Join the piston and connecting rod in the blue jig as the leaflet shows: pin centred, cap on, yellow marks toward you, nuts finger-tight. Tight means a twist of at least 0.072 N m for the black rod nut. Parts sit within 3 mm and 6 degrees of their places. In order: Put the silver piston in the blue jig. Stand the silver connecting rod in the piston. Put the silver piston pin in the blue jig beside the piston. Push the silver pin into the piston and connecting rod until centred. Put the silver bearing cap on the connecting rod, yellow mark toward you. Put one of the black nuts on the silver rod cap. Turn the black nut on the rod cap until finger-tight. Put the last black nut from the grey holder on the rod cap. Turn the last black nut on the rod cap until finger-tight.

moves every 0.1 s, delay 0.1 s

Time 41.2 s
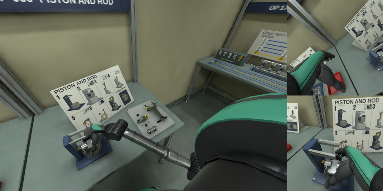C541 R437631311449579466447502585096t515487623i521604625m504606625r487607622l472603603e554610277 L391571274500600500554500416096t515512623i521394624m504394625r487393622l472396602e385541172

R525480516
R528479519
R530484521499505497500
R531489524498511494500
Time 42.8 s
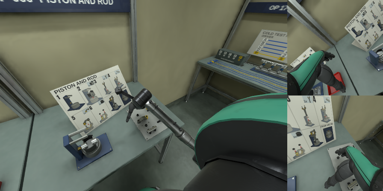C541 R486620351466594492521515597096t515487623i521604625m504606625r487607622l472603603e562606285 L391571274500600500554500416096t515512623i521394624m504394625r487393622l472396602e385541172

R532497528498518490500
R532497529498518490500
R531498528498519491500
R530499528499519491500
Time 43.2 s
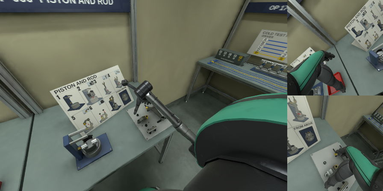C541 R499619362477597497546514588096t515487623i521604625m504606625r487607622l472603603e560603292 L391571274500600500554500416096t515512623i521394624m504394625r487393622l472396602e385541172

R530502526499518490500
R529507525498518490500
R528513522498518490500
R526521520499518491500
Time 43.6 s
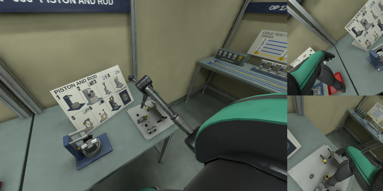C541 R511621373489599499568508572096t515487623i521604625m504606625r487607622l472603603e557601298 L391571274500600500554500416096t515512623i521394624m504394625r487393622l472396602e385541172

R523523516499516492500
R517520512499513493500
R512513507499509495500
R507508504500505497500e500497504
